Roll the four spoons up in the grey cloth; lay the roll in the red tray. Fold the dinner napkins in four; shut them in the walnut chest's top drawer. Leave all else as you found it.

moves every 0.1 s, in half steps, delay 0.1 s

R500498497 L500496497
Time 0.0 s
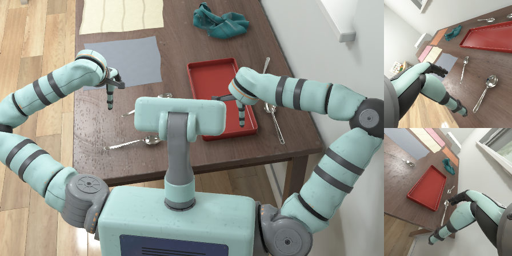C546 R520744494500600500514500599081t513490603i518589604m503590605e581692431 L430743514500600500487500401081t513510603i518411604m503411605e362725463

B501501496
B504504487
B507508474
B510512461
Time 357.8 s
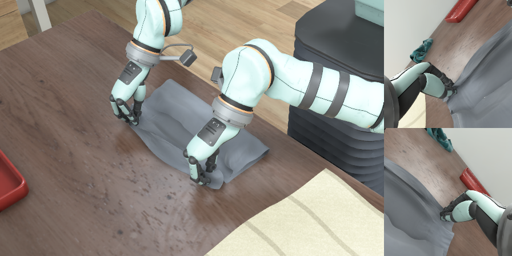C544 R463656419500600500423500436000t511535606i519539604m504538605e487633506 L496657382500600500576500565000t513471605i517459605m503459605e586628384

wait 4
R500500502500500502500t502518493i497490495m500495497 L502504502t502482493i500511495m501505497
R502498504499500504500t502520492i497489494 L504500501498500502500t502480493i499512495m501506497
R503492506497500504500 L504496503495500505500
R505488507495500507500i496489495 L507490505495500507500
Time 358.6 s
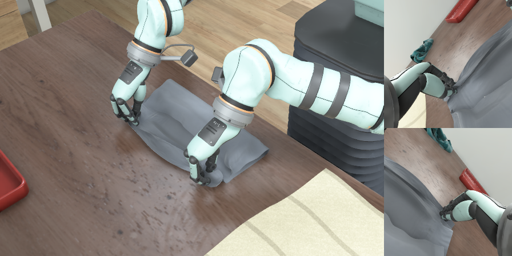C544 R463656419498600499424498436000t512538605i519539604m503538605e487633506 L496657382499600499576502565000t514470605i522461605m504459605e587628384

R507484507493500507500m501495497 L509486507495500507500i495509496
R509484507495500507500t503517493 L509484507495500507500t502480493
R509484507493500507500 L507484507493500509500m500506497
R509484509491500509500 L509484507493500509500i496510495
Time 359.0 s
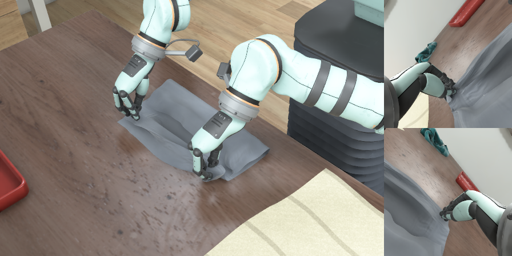C544 R464654420493600495424491436000t512539604i519539604m503538605e487634509 L497654382493600495576509565000t512469605i520461605m504459605e589628383

R509484511489500511500 L513484508491500511500m500507497
R514484512487500512500t501499500i498503501m500504500 L515482510490502515500
R516482514485500512500t501498500 L516482512490502517500
R514484514485498512500i499502501 L514484512492500515500t502480492
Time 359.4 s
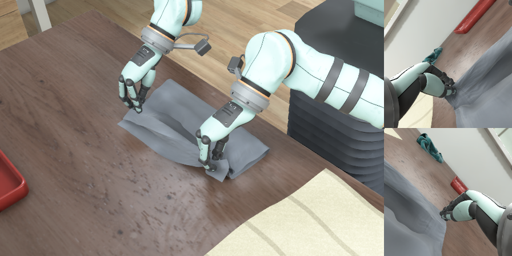C544 R466650422485598485425479437000t511538605i519541605m503539605e486636513 L499651384483598488575521563000t512469605i520461605m504460606e593630381

R511488511489498509500t500499499 L511486509494500513500
R507490507493500507500t500500499 L509490507495500509500
R504494503t500501499i500498499 L504494503497500504500
Rt500503499i500498499
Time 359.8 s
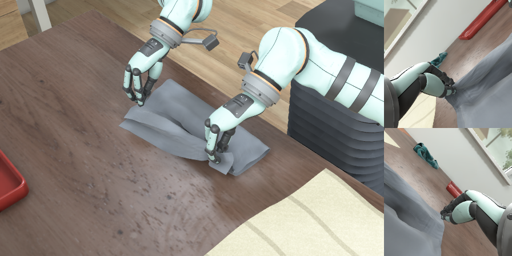C544 R468648424478595478427469439000t512537604i518543606m503541605e486639518 L501648385475595483573530562000t512469605i520461605m504460606e597632380

Ri500498499m499500500
hold
hold
hold
hold
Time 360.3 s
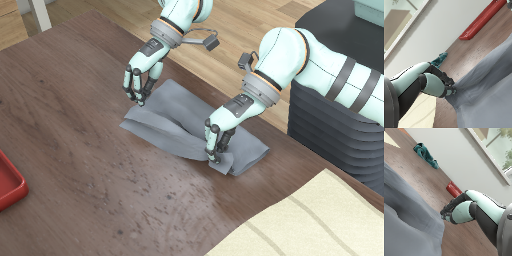C544 R468648424479595478427470439000t511538604i519542605m502541605e486639518 L501648385475595483573530561000t512469605i520461605m504460606e597632380

R500498500 L502498500
Rt500502499
hold
R502496502i500499500m500501501
hold
Rt500499499i501500500m500503500
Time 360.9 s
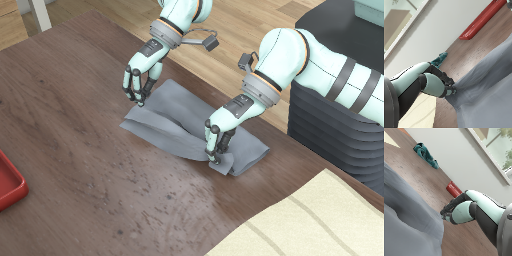C544 R468648424479595478427470439000t511538603i519542605m502541605e486639518 L501648385475595483573530561000t512469605i520461605m504460606e597632380

R500498498502500498500t500490501i501508501m499510501
R497500494505500495500t500480501i501518501m499516501
R497500492507500493500t500478501i501518500m500517500
R497500490509500493500t500485500i500515499m501514500
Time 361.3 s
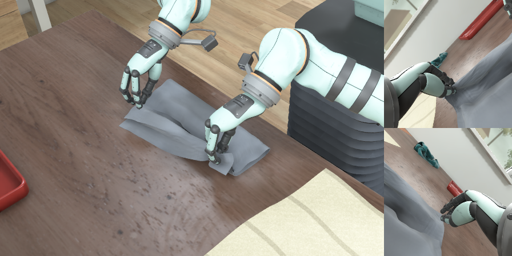C544 R467649423480596480427472438007t511530604i520549606m502549606e486638516 L501648385475595483573530561000t512469605i520461605m504460606e597632380

R495500491509500493500i498507499
R495500493509502493500t501498500m501504500
R495498493509502493500
R497500490509500493500
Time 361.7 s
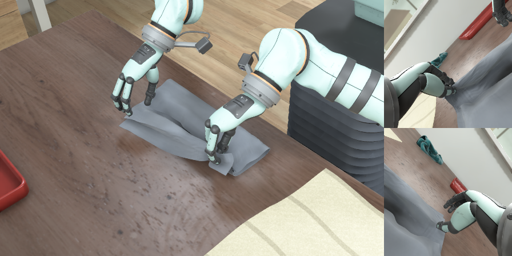C544 R466649421486598487425481437035t511515604i519563606m503563606e486636512 L501648385475595483573530561000t512469605i520461605m504460606e597632380

R497500490507500493500i499499500m501500500
R497502492507500493500
R499502494507500491500t501501500
R499504494507500491500
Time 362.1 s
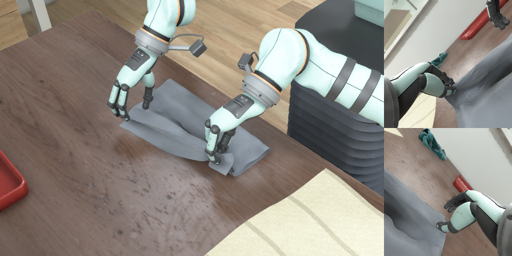C544 R465650419492599493424490436035t512515604i518563606m504563606e487633508 L501648385475595483573530561000t512469605i520461605m504460606e597632380

R499506494507500493500
R501504496507500493500
R502502498505500493500
hold
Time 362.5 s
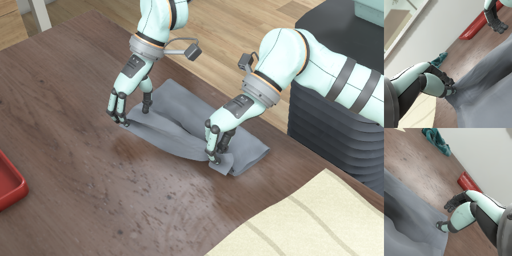C544 R465652417498600499424498436034t513516604i518562606m504563606e487632504 L501648385475595483573530561000t512469605i520461605m504460606e597632380

R500498500
hold
R502496502
hold
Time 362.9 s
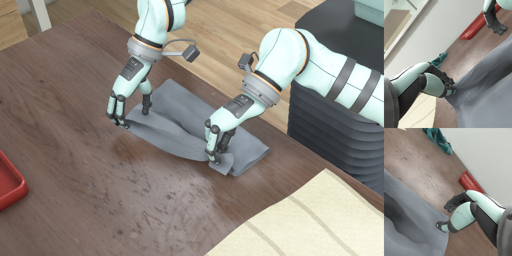C544 R465653417500600500424500436034t513516604i518562606m504563606e488632503 L501648385475595483573530561000t512469605i520461605m504460606e597632380

R502498504
R504500503
R504502503
R507504505
R507506505
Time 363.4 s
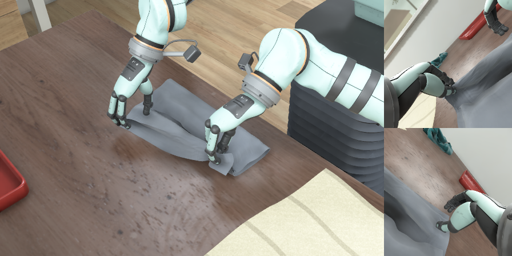C544 R465653417500600500424500436034t513516604i518562606m504563606e488632504 L501648385475595483573530561000t512469605i520461605m504460606e597632380

R507508505
R504508503
R502508502
R502506502
